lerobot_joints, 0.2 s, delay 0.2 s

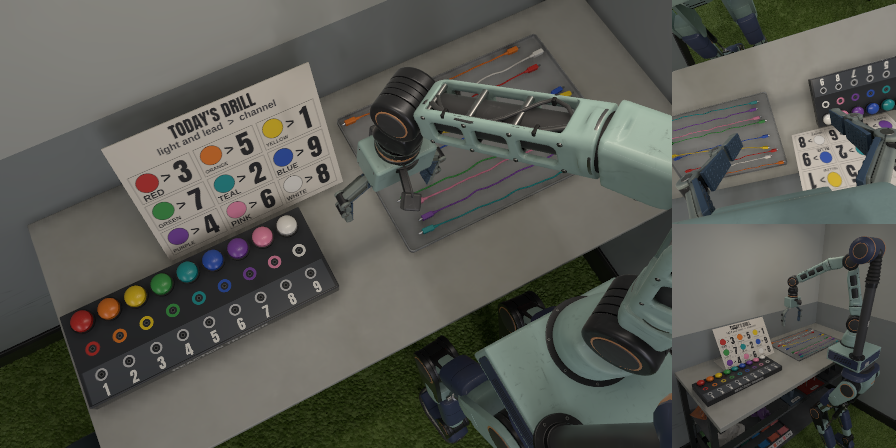R joints -24 8 5 111 -1 62 30, 384 199 312, 0 0 -100, 0 100 0, 138. Torso joints 362. Base. Camera 91 438 1178, 31 -15 -94, -45 -89 -1
{"j1.pos": -24.2, "j2.pos": 7.7, "j3.pos": 5.4, "j4.pos": 110.8, "j5.pos": -0.8, "j6.pos": 61.5, "j7.pos": 30.0, "grip.pos": 100, "t1.pos": 361.8, "forward.pos": 0.0, "left.pos": 0.0, "turn_left.pos": 0.0}

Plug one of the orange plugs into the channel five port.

{"j1.pos": -24.2, "j2.pos": 7.5, "j3.pos": 5.4, "j4.pos": 110.4, "j5.pos": -0.8, "j6.pos": 62.1, "j7.pos": 30.0, "grip.pos": 100, "t1.pos": 342.6, "forward.pos": 0.0, "left.pos": 0.1, "turn_left.pos": 0.0}
